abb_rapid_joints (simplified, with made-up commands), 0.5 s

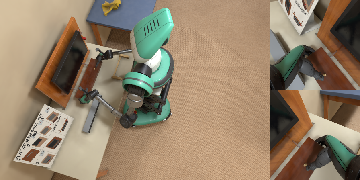R joints 11 13 -33 98 -8 -69 123, 509 -66 816, 46 56 -69, 40 -82 -41, 94, tips 15 -8 124, 20 102 125, 3 101 125, -12 102 121, -28 101 104. L joints 0 34 -16 106 12 -61 116, 497 258 819, 49 -53 -69, -34 -85 41, 94, tips 15 8 124, 21 -101 125, 4 -101 125, -12 -102 122, -27 -99 105. Torso joints 327. Base. Camera -112 618 2302, 13 -34 -93, -95 -31 -2
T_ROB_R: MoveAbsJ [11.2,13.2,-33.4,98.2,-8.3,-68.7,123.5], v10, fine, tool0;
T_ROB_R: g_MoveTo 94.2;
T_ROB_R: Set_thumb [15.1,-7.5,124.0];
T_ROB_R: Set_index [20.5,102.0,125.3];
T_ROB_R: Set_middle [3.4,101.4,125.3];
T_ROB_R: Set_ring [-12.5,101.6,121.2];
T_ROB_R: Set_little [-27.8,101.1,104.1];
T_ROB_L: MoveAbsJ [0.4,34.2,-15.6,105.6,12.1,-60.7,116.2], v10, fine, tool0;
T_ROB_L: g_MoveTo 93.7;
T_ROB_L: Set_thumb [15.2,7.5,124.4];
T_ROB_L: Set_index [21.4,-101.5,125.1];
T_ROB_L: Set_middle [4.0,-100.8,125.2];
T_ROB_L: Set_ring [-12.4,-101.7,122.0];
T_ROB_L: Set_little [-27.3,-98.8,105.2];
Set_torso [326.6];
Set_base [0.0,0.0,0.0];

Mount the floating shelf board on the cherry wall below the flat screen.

T_ROB_R: MoveAbsJ [12.2,12.5,-33.9,97.1,-6.1,-66.9,122.6], v30, fine, tool0;
T_ROB_R: g_MoveTo 79.2;
T_ROB_R: Set_thumb [15.1,-7.4,124.1];
T_ROB_R: Set_index [21.4,72.9,127.3];
T_ROB_R: Set_middle [4.5,84.7,126.0];
T_ROB_R: Set_ring [-12.4,101.7,121.2];
T_ROB_R: Set_little [-28.2,100.8,104.6];
T_ROB_L: MoveAbsJ [1.7,33.6,-16.5,104.7,14.1,-59.3,114.8], v30, fine, tool0;
T_ROB_L: g_MoveTo 79.6;
T_ROB_L: Set_thumb [15.5,7.7,124.7];
T_ROB_L: Set_index [21.3,-73.4,129.0];
T_ROB_L: Set_middle [4.9,-85.3,126.0];
T_ROB_L: Set_ring [-12.3,-101.9,122.0];
T_ROB_L: Set_little [-27.8,-100.8,103.7];
Set_base [-0.1,-0.1,0.0];
